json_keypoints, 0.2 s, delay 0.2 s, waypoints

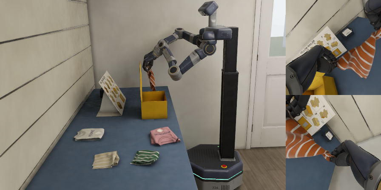R 580 -144 265, 15 -15 -98, 96 25 11, 0, tips 15 43 125, 21 54 127, 3 49 126, -13 47 121, -27 49 110. L 557 47 265, 10 1 -99, -99 -6 -10, 0, tips 15 -44 122, 22 -56 125, 4 -57 125, -12 -53 122, -27 -56 109. Base. Camera 265 2307 728, 14 -95 -29, -99 -14 -4
{"right": {"points": [562.4, -126.6, 382.8, 570.5, -146.5, 264.3, 589.7, -141.5, 266.5], "thumb": [14.8, 42.7, 124.8], "index": [21.4, 53.7, 126.6], "middle": [3.3, 49.3, 125.9], "ring": [-12.6, 47.2, 121.1], "little": [-27.1, 49.2, 109.6]}, "left": {"points": [544.5, 46.5, 384.5, 546.7, 46.5, 264.1, 566.6, 47.8, 266.1], "thumb": [15.1, -44.3, 121.7], "index": [21.6, -56.4, 124.5], "middle": [4.1, -57.0, 124.5], "ring": [-12.4, -53.2, 121.9], "little": [-27.2, -55.8, 109.4]}, "base": [0.0, 0.0, 0.000]}

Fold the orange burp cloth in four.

{"right": {"points": [564.9, -144.3, 382.8, 572.9, -164.4, 264.3, 592.2, -159.4, 266.4], "thumb": [16.7, 57.2, 119.6], "index": [20.1, 41.8, 122.3], "middle": [3.9, 45.4, 123.9], "ring": [-12.6, 47.4, 121.1]}, "left": {"points": [545.3, 29.8, 384.5, 547.2, 28.5, 264.1, 567.1, 29.6, 266.1], "thumb": [16.5, -49.4, 119.8], "index": [20.9, -51.8, 122.9], "middle": [4.2, -57.4, 125.0], "little": [-27.1, -57.4, 109.6]}, "base": [-1.9, 20.9, -0.001]}
